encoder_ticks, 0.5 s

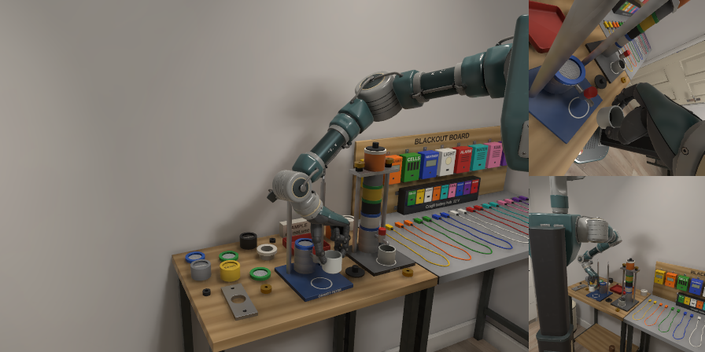R joints 78 13 -121 76 -83 92 -10, 436 -76 115, -24 10 -96, -34 -94 -1, 41, tips 15 18 124, 23 73 125, 6 74 125, -10 43 56, -22 41 51. Torso joints 854. Base. Camera 93 777 595, 51 -81 -29, -85 -53 -1
2938,2194,667,2915,1098,3099,1930,41,15,18,124,23,73,125,6,74,125,-10,43,56,-22,41,51,854,0,0,2048

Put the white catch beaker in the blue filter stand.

2848,2166,680,2810,1038,3075,1895,26,16,32,122,23,66,124,6,66,123,-10,43,56,-21,41,52,857,0,0,2048
